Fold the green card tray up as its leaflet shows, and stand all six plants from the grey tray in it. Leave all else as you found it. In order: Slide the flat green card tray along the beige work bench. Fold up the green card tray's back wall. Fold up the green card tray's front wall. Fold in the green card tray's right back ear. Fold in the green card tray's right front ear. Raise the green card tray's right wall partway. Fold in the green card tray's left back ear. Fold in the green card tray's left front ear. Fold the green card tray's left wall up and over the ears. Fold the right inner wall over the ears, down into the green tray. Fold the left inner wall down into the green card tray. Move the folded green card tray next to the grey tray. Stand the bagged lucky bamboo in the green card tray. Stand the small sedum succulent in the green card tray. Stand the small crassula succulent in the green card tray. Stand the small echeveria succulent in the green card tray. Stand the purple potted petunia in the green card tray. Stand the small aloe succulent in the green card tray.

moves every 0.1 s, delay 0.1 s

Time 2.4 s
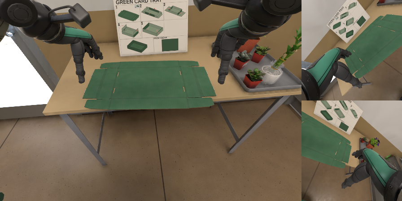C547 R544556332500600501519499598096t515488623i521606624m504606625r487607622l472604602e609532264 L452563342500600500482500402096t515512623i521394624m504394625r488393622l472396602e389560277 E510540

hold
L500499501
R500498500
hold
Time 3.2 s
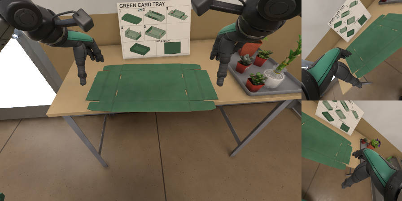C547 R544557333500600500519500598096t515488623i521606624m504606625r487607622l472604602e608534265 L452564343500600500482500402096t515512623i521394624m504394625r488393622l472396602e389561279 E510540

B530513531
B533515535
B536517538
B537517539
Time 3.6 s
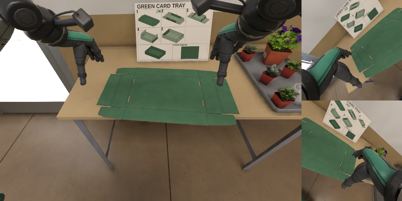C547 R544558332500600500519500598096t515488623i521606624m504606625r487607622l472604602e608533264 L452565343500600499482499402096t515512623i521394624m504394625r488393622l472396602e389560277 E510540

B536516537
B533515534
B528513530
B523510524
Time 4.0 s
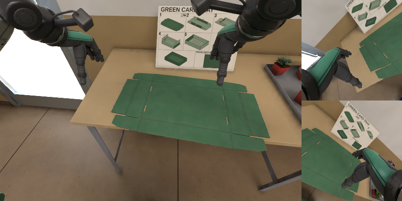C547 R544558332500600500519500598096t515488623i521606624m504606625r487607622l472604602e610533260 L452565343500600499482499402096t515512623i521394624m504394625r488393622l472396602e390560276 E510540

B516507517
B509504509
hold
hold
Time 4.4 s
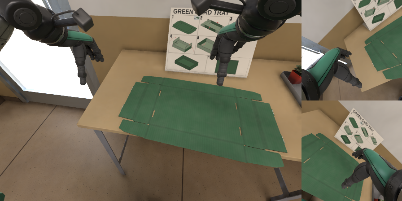C547 R544558332500600500519500598096t515488623i521606624m504606625r487607622l472604602e609533263 L452565343500600499482499402096t515512623i521394624m504394625r488393622l472396602e389560277 E510540

hold
hold
hold
Rt501500500i500501500
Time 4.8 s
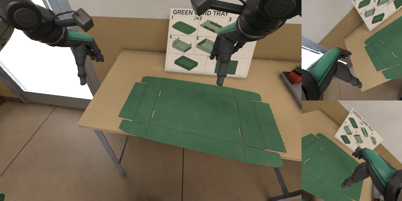C547 R544557332500600500519500598096t515488623i521606624m504606625r487607622l472604602e609533264 L452565343500600499482499402096t515512623i521394624m504394625r488393622l472396602e389560278 E510540

Rt520512503i501507497m500504500r500501500
Rt550542495i502517492m500514497r499509497l499502499
Rt559572477i504532479m500534488r498516493l495508495
Rt535589458i505530478m500534485r496530483l491514489
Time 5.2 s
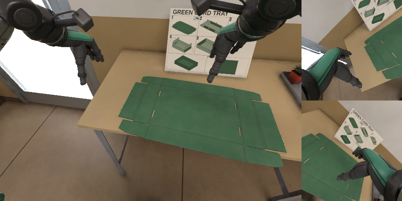C547 R544557332500600500519500598090t550511624i522615620m504616624r487612620l471605602e609533264 L452565343500600499482499402096t515512623i521394624m504394625r488393622l472396602e389560278 E510540

Rt495579455m501529482l490515486
Rt478549471i502509491r497520484l493510490
Ri501505495m500509491r498509490l497505494
Rt490507497i500504495r499505494
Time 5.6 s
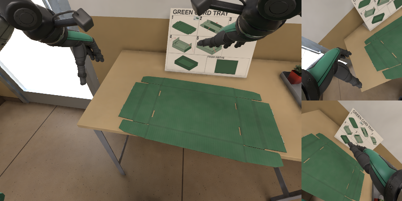C547 R544557332500600500519500598030t562600576i526639603m505651605r483641602l461620589e609533264 L452565343500600499482499402096t515512623i521394624m504394625r488393622l472396602e389560277 E510540

Rr500502497l499502497
R498501499500500501500i500500499r500501499
R494503498498500504500t501500500i500503496
R489505497497499509500
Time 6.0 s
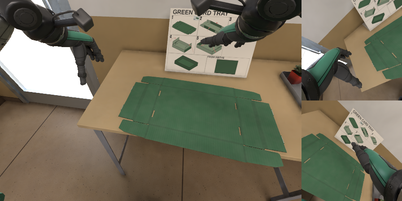C547 R544558332500600500519500598028t556604575i526639602m504654602r482644597l461620589e609533264 L452565343500600499482499402096t515512623i521394624m504394625r488393622l472396602e389560277 E510540

R483507495495499513500i501505494e503503497
R478508492493500518500t499501499e503503496
R472507490492501522500e503506496
R468505487490501527500t498501500i500499500e503509495
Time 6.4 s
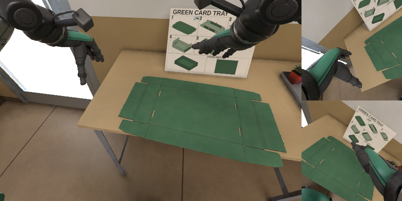C547 R534561330477597492517512598029t557604574i527641600m504654602r482645597l461620589e609535263 L452565343500600499482499402096t515512623i521394624m504394625r488393622l472396602e389561277 E510540

R464502485487503531500e504510494
R462495484484505535500t500500501i500503496e504511493
R461487484480507539500t499500500e504512493
R464478486477510542500e504513492
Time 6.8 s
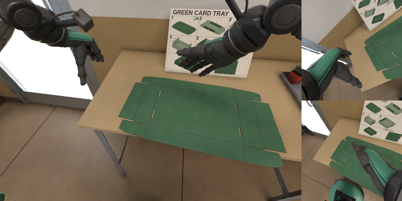C547 R517560323436573477510538592028t556604575i526639602m504654602r482645597l461620589e611539261 L452565343500600499482499402096t515512623i521394624m504394625r488393622l472396602e389561277 E510540

R469469491473513545500t497501500e505513490
R477460499469516547500t498501500e505513489
R487455508465518548500t498501500i500499500e505513489
R498456516461520549500t501500500i500503496e505514488
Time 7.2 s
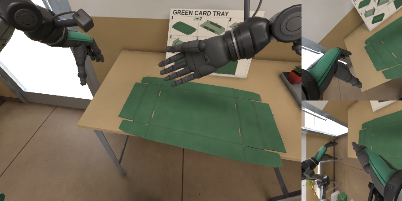C547 R503543321403507477489572569028t554604575i526641601m504654602r482645597l461620589e612545258 L452565343500600499482499402096t515512623i521394624m504394625r488393622l472396602e389561277 E510540

R507462524456520549500e504514489
R516472531451520548500e503514490
R524486538447520548500t501500500e502514491
R532502542445520547500e501514491
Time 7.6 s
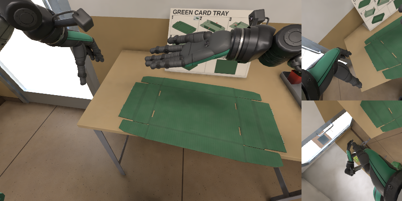C547 R508526333423441525446580525028t555604574i526641601m504654602r482645597l461620589e614549253 L452565343500600499482499402096t515512623i521394624m504394625r488393622l472396602e389560277 E510540

R539520544443520546500t499500500i500499500e501513490
R542538541443521544500t497501500i501503496
R542556534443522542500
R539569523443523539500t496501500
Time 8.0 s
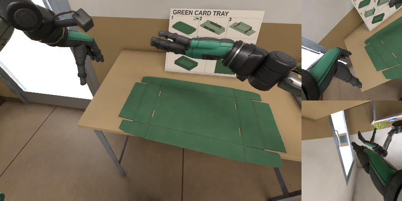C547 R527538353481456588407536497027t555604574i526639602m504654602r482645597l461620589e614555250 L452565343500600499482499402096t515512623i521394624m504394625r488393622l472396602e389560278 E510540

R535578510445523537500t502499500
R531579497447523534500
R528571489451523533500t503499500i500499500
R525555486457524531500i500503497e499510492
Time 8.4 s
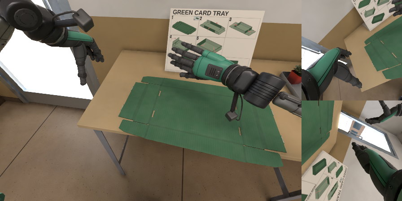C547 R543573357517534593403487523028t555604574i527641600m504654602r482645597l461620589e615559246 L452565343500600499482499402096t515512623i521394624m504394625r488393622l472396602e389560277 E510540

R522542484462523529500e498512492
R517532482466521527500e499509493
R513526481469519524500i500500499e500506494
R508521480473517521500i500500499e500505495
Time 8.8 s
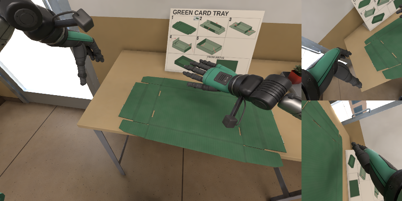C547 R552592348516583554427473563029t556604574i527643598m504654602r482645597l461620589e615563242 L452565343500600499482499402096t515512623i521394624m504394625r488393622l472396602e389560277 E510540

R505516481476515518500e500505495
R503512483480512515500i500503496e499504496
R501508485484509512500e499503497
R501506488488507508500e500503497
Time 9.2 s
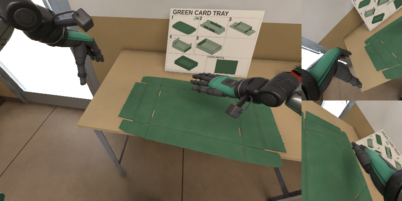C547 R553600339500597522448481583028t556604574i526640601m504654602r482645597l461620588e614565240 L452565343500600499482499402096t515512623i521394624m504394625r488393622l472396602e389561277 E510540

R501504492492505505500
R500501496496502503500
hold
hold
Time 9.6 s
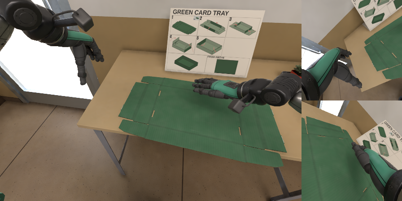C547 R553601335493599513455486588028t556604574i526640601m504654602r482645597l461620588e614565239 L452565343500600499482499402096t515512623i521394624m504394625r488393622l472396602e389560277 E510540

R500515501
R500531501
R501537501499501499500
R501531501
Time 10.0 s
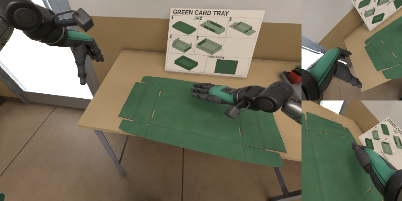C547 R553609336494599512455486588028t556604574i526640601m504654602r482645597l461620588e614567238 L452565343500600499482499402096t515512623i521394624m504394625r488393622l472396602e389560277 E510540

R500518501
hold
R499500499
hold
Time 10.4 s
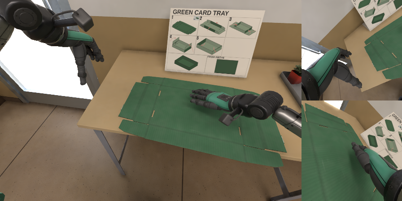C547 R553616336494599512455487588028t556604574i526640601m504654602r482645597l461620588e612570238 L452565343500600499482499402096t515512623i521394624m504394625r488393622l472396602e389560277 E510540

R500502500
R501512500
R500523500
R500525500
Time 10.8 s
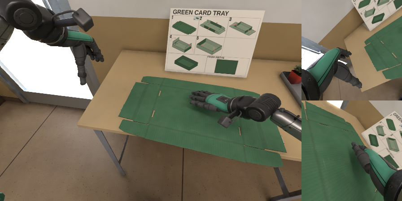C547 R553619336494599512455487588028t556604574i526640601m504654602r482645597l461620588e612571238 L452565343500600499482499402096t515512623i521394624m504394625r488393622l472396602e389560278 E510540

R500521499
R501516500
R499515499
R493513497499500500500i501502497m500498502
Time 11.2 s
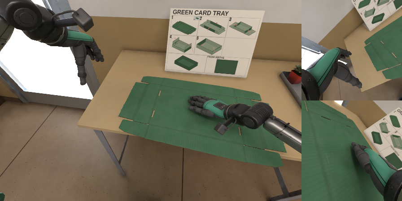C547 R553627337494599514455485588030t556604574i526643598m504656599r482645597l461620588e610574237 L452565343500600500482500402096t515512623i521394624m504394625r488393622l472396602e389560278 E510540

R484510494m501497504
R472508491m502496505
R463507487i503499500r501498503
R458506485i503496503m503495507
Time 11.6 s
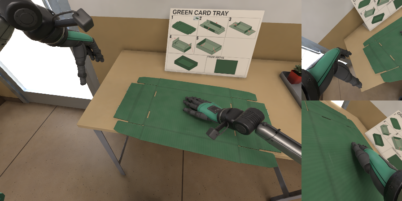C547 R545628335492598516456482588032t556604574i524645596m503657597r481647595l461620588e608577236 L452565343500600499482499402096t515512623i521394624m504394625r488393622l472396602e389560278 E510540

R459506485i504499500m503494507r502497504
R467506487i504496502m503494507r502498503
R476505490i504499498
R487495495i504498500m503493508r501498502
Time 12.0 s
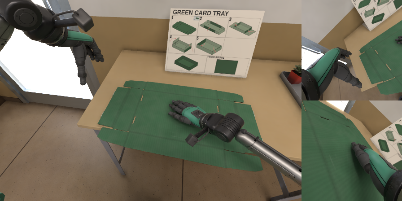C547 R530628330492598516456482588032t556604574i526645596m504657598r482647596l461621588e602583238 L452565343500600499482499402096t515512623i521394624m504394625r488393622l472396602e389560278 E510540

R497484501496500498500i503501497m503491509r501497503
R511475513495504498500i500501500m502492509r500497503l500502497
R521470522494510498500i498501501m500498502r499502497e502487520
R528470528494514498500i498500502m498504497r499503496
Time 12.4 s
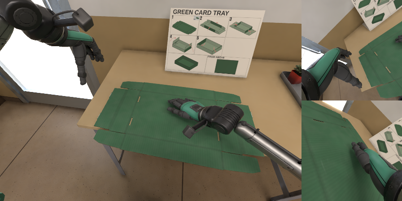C547 R532621333495599511460488591027t556604574i529645594m507648607r483640603l461621588e601583241 L452565343500600499482499402096t515512623i521394624m504394625r488393622l472396602e389560278 E510540

R531471530494515499500i498499502m498505495
R532471530494516499500
R532471531494516498500
R531472531494516498500
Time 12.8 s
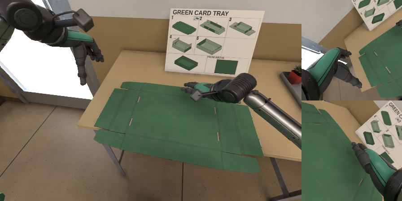C547 R545608345498600503482497598029t556604574i527644596m505653603r483641602l461620588e600578250 L452565343500600499482499402096t515512623i521394624m504394625r488393622l472396602e389560277 E510540

R532472531494516498500
R532472530495516499500
R530473528495514499500
R519483518497509499500
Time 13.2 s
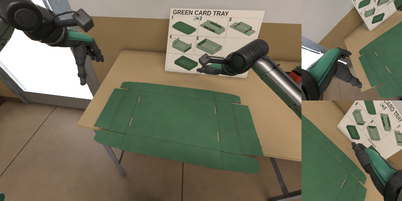C547 R559597357499600494505506600030t556604574i527644596m504653602r483641602l461620588e596571261 L452565343500600499482499402096t515512623i521394624m504394625r488393622l472396602e389560277 E510540

hold
hold
hold
Ri500499501
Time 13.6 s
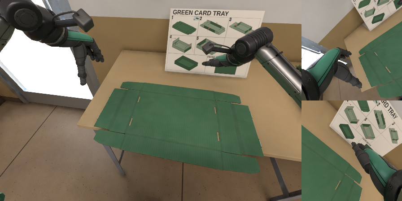C547 R562594360499600492511508599030t556604574i527644596m504653602r483641602l461620588e595568266 L452565343500600499482499402096t515512623i521394624m504394625r488393622l472396602e389560277 E510540

Rt510493504i498495506m500492507
Rt523468520i494485515m499456523r500479513l500494504
Rt515438538i491476520m500410509r504429514l505460516
Rt481414546i491469521m501404471r507403480l515426499
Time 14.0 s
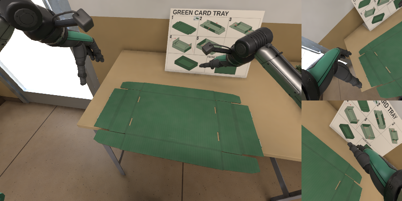C547 R562594360499600493510507599028t572588585i523635606m504627620r483630611l461617592e595568266 L452565343500600499482499402096t515512623i521394624m504394625r488393622l472396602e389560277 E510540

Rt442412531i494477513m502436450r506425451l517429468
R500499500i497485507r504468454l506458459
Rt469470499l505489472
Rt492489497r500499493l504500493
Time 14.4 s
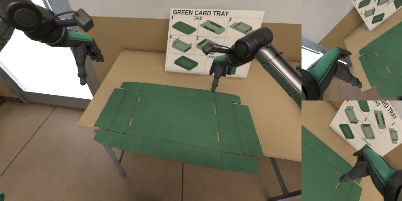C547 R562594360499600493510507599062t529498626i515608623m506544578r490540574l475539570e595568266 L452565343500600499482499402096t515512623i521394624m504394625r488393622l472396602e389560277 E510540

Rt494496499r500500495l502500496
Rl502501497 Li499500500m500507500r500502500
Li497500500m500533494r500520501l501508504
Li495500500m501556473r501552487l503537506
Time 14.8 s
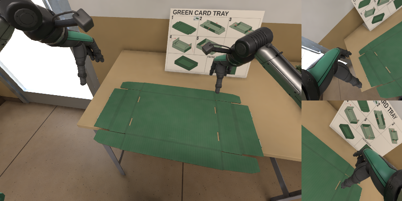C547 R562594360499600493510507599072t516488623i515606624m506543575r490540566l479539560e595568266 L452565343500600499482499402096t515512623i521394624m504398625r488395622l472396602e389560277 E510540

Li495500500m502552457r502563457l507561486
Lm502529460r502543447l506555457
Lr502515460l505527453
Lm500502491r501501486
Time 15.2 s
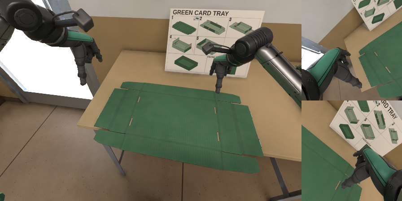C547 R562594360499600493510507599072t515488623i515606624m506543575r490540566l479539560e595568266 L452565343500600499482499402072t515512623i515395624m506456582r489460576l480461578e389560277 E510540

Lm500500494r500500498l500499491
Lm500500496r500500498
Lr500499497l500500499
Lr500500498l500500499
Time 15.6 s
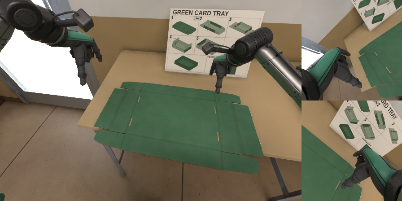C547 R562594360499600493510507599072t515488623i515606624m506543575r490540566l479539560e595568266 L452565343500600499482499402072t515512623i515395624m506456575r490460569l479461561e389560277 E510540

Lr500500498
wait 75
R505517502498507500500 L514513512499500500500
R509533503497512500500 L528526525498501500500
R509537505497509500500 L535532531498501501500
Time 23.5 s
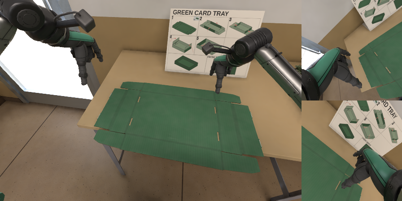C547 R563596361499600492514508599072t515488623i515606624m506543575r490540566l479539560e594569266 L454567345500600499482499402072t515512623i515395624m506457574r490460566l479461560e391562279 E510540

R506530506 L535532531498501501500
R502526506 L535532530498501500500
R501523505e497503500 L534531530499501500500
R501515503 L534531530499501501500
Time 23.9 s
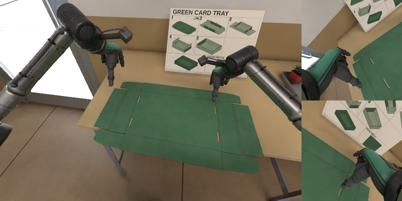C547 R565610363498599489522511597071t515488623i515606624m506543575r490540566l479539560e591572265 L468581357499600494480494402072t515512623i515395624m506457574r490460566l479461560e405568288 E510540

L535532530499501501500
L535532530499501500500
L533532530499501500500
L527532525
